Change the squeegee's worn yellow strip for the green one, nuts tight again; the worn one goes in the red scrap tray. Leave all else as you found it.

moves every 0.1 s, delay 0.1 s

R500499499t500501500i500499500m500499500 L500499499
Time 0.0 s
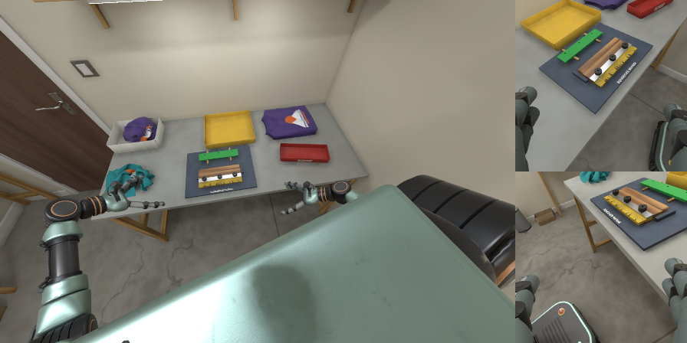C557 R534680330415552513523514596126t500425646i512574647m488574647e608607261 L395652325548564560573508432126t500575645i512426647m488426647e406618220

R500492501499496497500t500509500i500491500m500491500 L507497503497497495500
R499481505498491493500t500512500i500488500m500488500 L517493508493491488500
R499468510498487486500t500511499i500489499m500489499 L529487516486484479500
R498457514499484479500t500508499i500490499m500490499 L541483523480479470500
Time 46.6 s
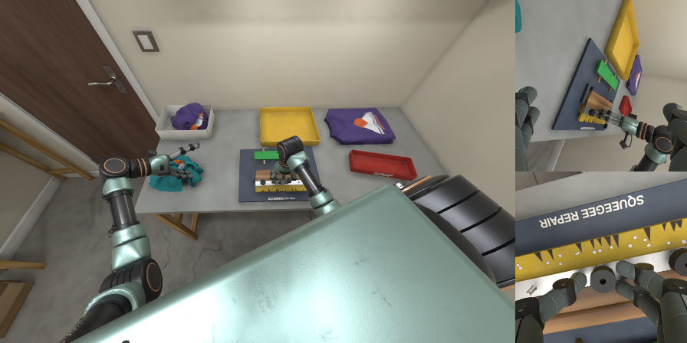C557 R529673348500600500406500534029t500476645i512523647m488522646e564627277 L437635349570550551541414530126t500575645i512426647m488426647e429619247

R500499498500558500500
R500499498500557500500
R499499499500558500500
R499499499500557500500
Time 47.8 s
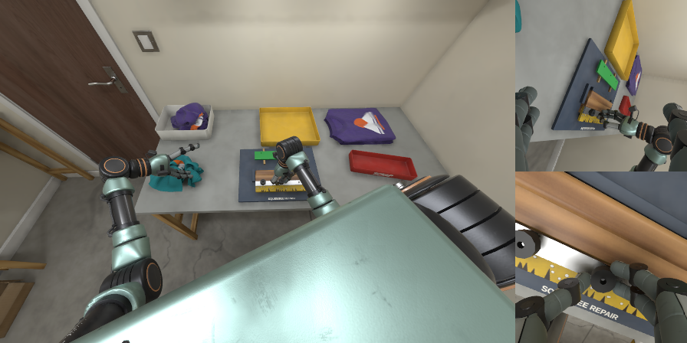C557 R528673348500600500587500549019t500482646i512518647m488519646e564627277 L437635349570550551541414530126t500575645i512426647m488426647e429619247

R500499499500499500500t500517492i500486494m500488495
R501499498500483500500t500521490i500483493m500485494
R501499498500460500500t500517492i500486494m500488495
R501499498500446500500t500518492i500485494m500487495
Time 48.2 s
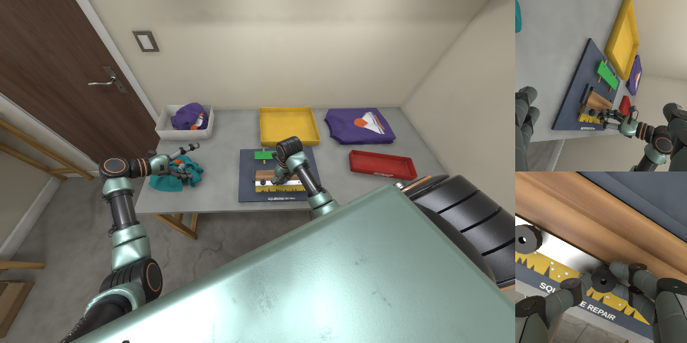C557 R528673347500600500571500570015t500484645i512516646m488517646e564627277 L437635349570550551541414530126t500575645i512426647m488426647e429619247

R501498498500443500500
R501498499500442500500
R501498499500443500500
R501498499500443500500
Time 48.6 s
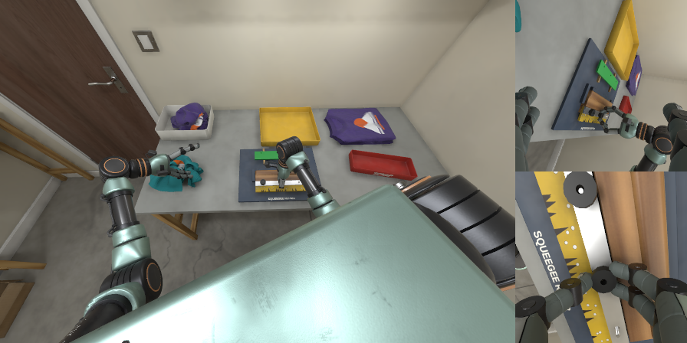C557 R529673347500600499504501600015t500484645i512516646m488517646e564627277 L437635349570550551541414530126t500575645i512426647m488426647e429619247

R501498500500443500500
R501498500500442500500
R501498500500442500500
R501498500500442500500
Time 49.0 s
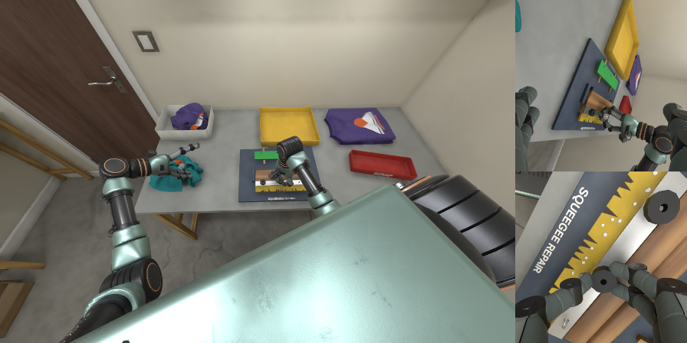C557 R529673347500600500421501561015t500484645i512516646m488517646e564627277 L437635349570550551541414530126t500575645i512426647m488426647e429619247

R500498500500443500500
R500498500500442500500
R500498500500443500500
R500498500500443500500
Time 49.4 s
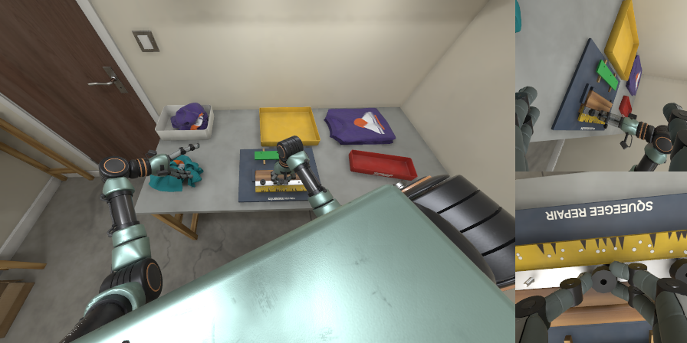C557 R529673348500600500402500480015t500484645i512516646m488517646e564627277 L437635349570550551541414530126t500575645i512426647m488426647e429619247

R499498500500443500500
R499498499500442500500
R499498499500442500500
R499498499500442500500t500515493i500487495m500489496
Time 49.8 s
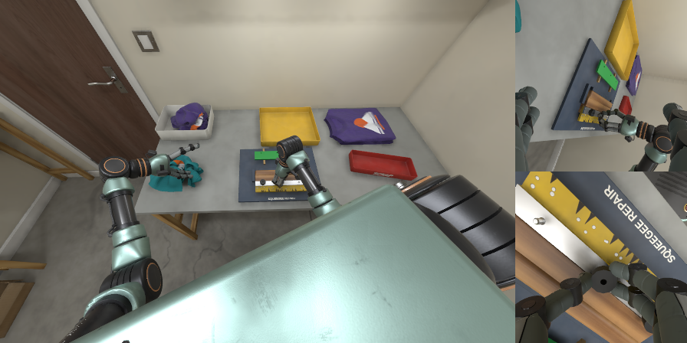C557 R529673348500600500442500419015t500484645i512516646m488517646e564627278 L437635349570550551541414530126t500575645i512426647m488426647e429619247

R499498499500443500500t500507498i500495499m500495499
R499498499500444500500t500499500i500501500m500501500
R499498498500459500500t500498500i500502500m500502500
R500499499500482500500t500497500i500503500m500503500
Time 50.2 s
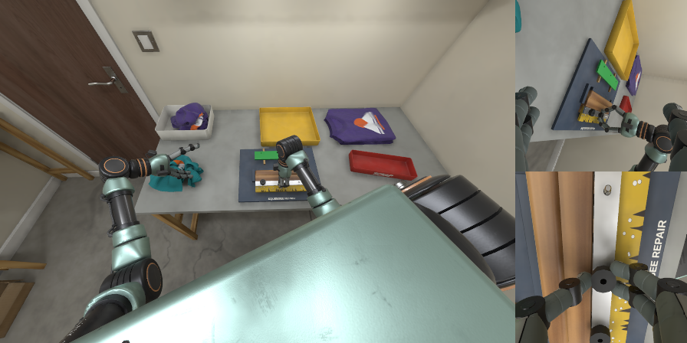C557 R528672348500600500524500403019t500482645i512518647m488518646e563627278 L437635349570550551541414530126t500575645i512426647m488426647e429619247

Rt500497500i500503500m500504500
hold
R500499499500501500500t500498500
R501499499500517500500t500498500i500502500
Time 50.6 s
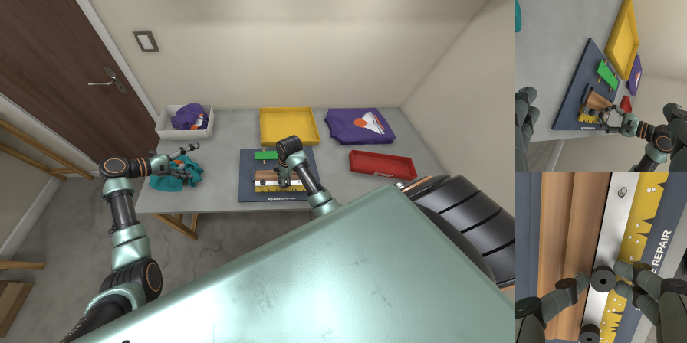C557 R528672348500600500527500404025t500479645i512521647m488522646e563627278 L437635349570550551541414530126t500575645i512426647m488426647e429619247

R501499499500540500500t500498500
R501499498500553500500t500498500m500501500
R501499498501557500500
R501499499501556500500
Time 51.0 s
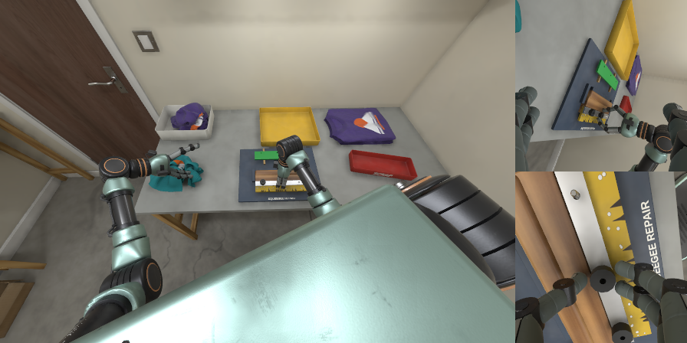C557 R529672348500600500459500409029t500476645i512522647m488522646e564627278 L437635349570550551541414530126t500575645i512426647m488426647e429619247

R501499499500558500500
R501499499500557500500
R501500498500558500500
R500500498500558500500
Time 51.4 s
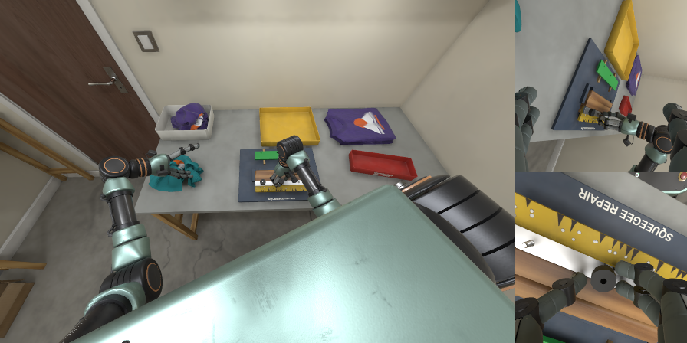C557 R529672348500600500404500471029t500476645i512523647m488523646e564627277 L437635349570550551541414530126t500575645i512426647m488426647e429619247

R500499498500558500500
R500499498500558500500
R500499498500558500500
R500499498501557500500
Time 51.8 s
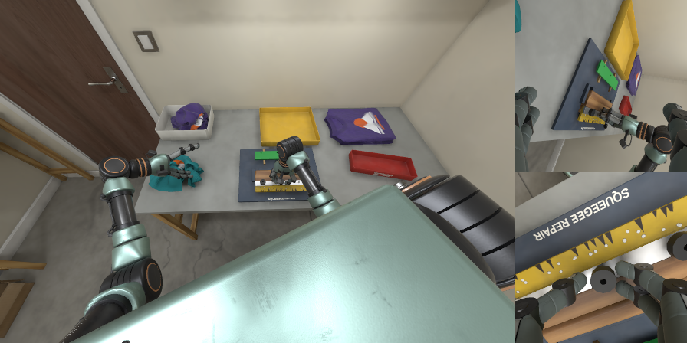C557 R529673348500600500410500544029t500476645i512523647m488523646e564627277 L437635349570550551541414530126t500575645i512426647m488426647e429619247

R499499498501558500500
R499499498500558500500
R499499499500558500500
R499499499500557500500
